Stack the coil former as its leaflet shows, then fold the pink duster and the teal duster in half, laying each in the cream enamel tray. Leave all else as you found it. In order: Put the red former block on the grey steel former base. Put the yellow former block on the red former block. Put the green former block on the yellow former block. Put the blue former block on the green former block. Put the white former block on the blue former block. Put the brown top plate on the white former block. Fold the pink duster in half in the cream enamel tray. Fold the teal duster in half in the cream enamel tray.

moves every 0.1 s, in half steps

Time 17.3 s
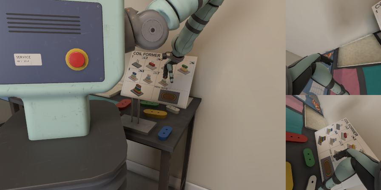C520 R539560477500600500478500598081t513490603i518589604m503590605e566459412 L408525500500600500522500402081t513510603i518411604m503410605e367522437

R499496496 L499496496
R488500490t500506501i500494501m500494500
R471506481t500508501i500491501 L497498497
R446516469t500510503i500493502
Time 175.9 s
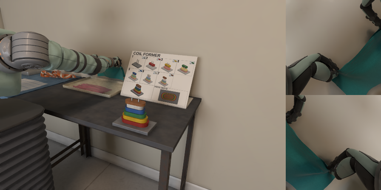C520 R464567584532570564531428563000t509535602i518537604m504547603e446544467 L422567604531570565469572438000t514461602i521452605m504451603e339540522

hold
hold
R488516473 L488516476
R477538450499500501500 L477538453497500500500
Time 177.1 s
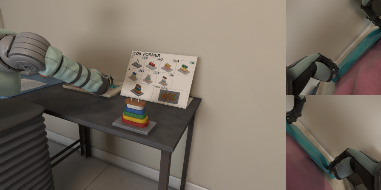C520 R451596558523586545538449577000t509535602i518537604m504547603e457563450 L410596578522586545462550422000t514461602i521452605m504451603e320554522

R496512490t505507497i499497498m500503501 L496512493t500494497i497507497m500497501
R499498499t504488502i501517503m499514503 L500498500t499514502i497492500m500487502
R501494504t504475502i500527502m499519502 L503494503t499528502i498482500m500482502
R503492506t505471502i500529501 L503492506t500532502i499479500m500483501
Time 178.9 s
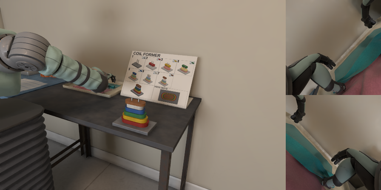C520 R453595561522587545538450578052t513505604i518570605m503570605e456560452 L411595581522587545462550422052t513495604i518430605m504430605e322553522

R493478487t499503501 L493478487t500498500
R491460479t500503500 L491462479t500497500
R487446471e520492489 L485446470e477480511
R481432463e522490488 L483432461t500498500
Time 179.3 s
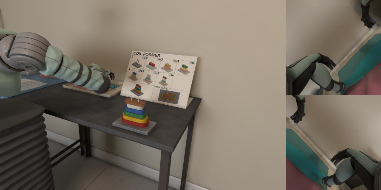C520 R451587557522587545538450578048t512509605i518570605m503570605e460560449 L409587577522587545462550422049t513492604i518430605m504430605e318550523

R477424456e522492485 L480424456
R476420451e519494488 L476420451
R476422451e514494492 L476422451
R483438461e509494497 L481438460
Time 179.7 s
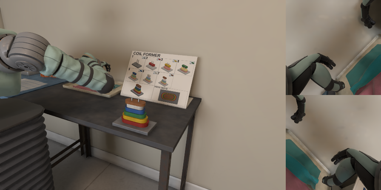C520 R445571547522587545538450578048t512509604i518570605m503570605e464559446 L404571567522586545462550422049t513491604i518430605m504430605e310545526

R487460474e503496500 L488458473
R493480487 L493478487
R499492496
hold
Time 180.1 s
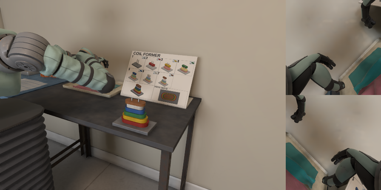C520 R444566544522587545538450578048t512509604i518570605m503570605e465559445 L403565564522587545462550422048t513491604i518430605m504430605e309544526

hold
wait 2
R499496499
R499498501 L501498499
hold
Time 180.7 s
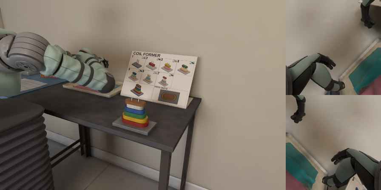C520 R444566544522587545538450578048t512509604i518570605m503570605e465559446 L403565564522587545462550422048t513491604i518430605m504430605e309544526

hold
hold
hold
hold
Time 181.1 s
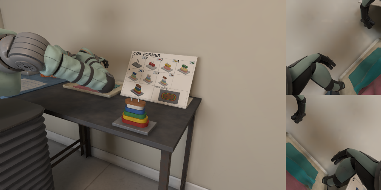C520 R444566544522587545538450578048t512509604i518570605m503570605e465559446 L403565564522587545462550422048t513491604i518430605m504430605e309544526

hold
hold
hold
hold
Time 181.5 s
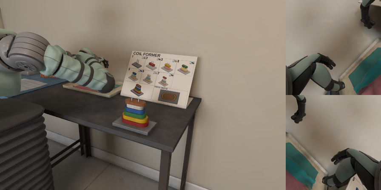C520 R444566545522587545538450578048t512509604i518570605m503570605e465559446 L403566564522587545462550422048t513491604i518430605m504430605e309544526

done
